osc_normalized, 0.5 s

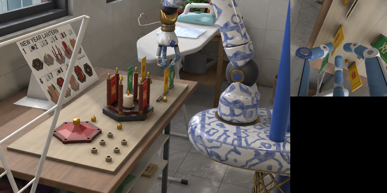R 354 -294 145, 0 0 -100, 98 -19 0, 23, tips 0 -20 146, 17 10 147, -17 10 147. Base. Camera 187 1442 671, 14 -92 -36, -99 -16 3

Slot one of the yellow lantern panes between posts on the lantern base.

[-0.002, 0.002, -0.122, 0.000, 0.000, -0.013, 0.92, 0.000, 0.039, 0.006, -0.043, -0.017, 0.001, 0.042, -0.023, 0.001, 0.000, 0.000, 0.000]
